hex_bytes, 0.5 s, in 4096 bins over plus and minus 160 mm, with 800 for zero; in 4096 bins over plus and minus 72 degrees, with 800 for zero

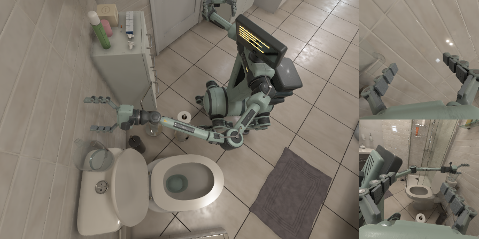R 206 478 759, -2 7 -100, -100 4 2, 116. L -321 546 260, -98 -17 -4, 13 -87 48, 116. Camera 1518, 3 91 41, 100 -3 0

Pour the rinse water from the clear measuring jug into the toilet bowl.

8008007FF80080080000048A5B9875A1A808A58000
